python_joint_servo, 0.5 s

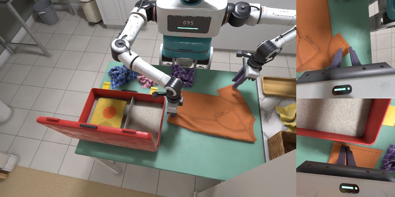R joints 93 12 -100 79 -85 81 -24, 495 -24 18, 0 0 -100, -100 -1 0, 6. L joints 71 90 -70 139 99 -82 -42, 283 287 61, 0 -21 -98, -100 -1 0, 30. Torso joints 285. Base. Camera 932 14 932, -48 -18 -86, -19 98 -9
right.servo_j([1.622, 0.213, -1.752, 1.380, -1.489, 1.411, -0.421])
right.gripper.move(0.006)
left.servo_j([1.240, 1.574, -1.219, 2.418, 1.726, -1.428, -0.728])
left.gripper.move(0.030)
torso.move(0.285)
base.move(0.000, 0.000, 0.000)

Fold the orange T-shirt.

right.servo_j([1.628, 0.207, -1.746, 1.362, -1.482, 1.420, -0.433])
right.gripper.move(0.001)
